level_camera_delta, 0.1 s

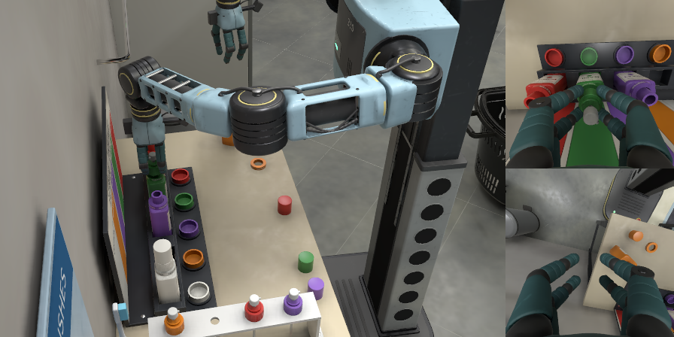R -58 789 1357, 0 100 0, 44 0 -90, 28, tips 19 -22 131, 19 22 131, -19 22 131, -19 -22 131. L -213 848 984, 1 100 0, 15 0 -99, 17, tips 19 17 131, 19 -16 130, -19 -15 130, -19 16 130. Base. Camera 1789, 0 66 75, 100 0 0

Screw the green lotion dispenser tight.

R500500500i500500500m500500500r500499500 L501501500500466500489t500494498i500509497m500509497r500491497 B500500500
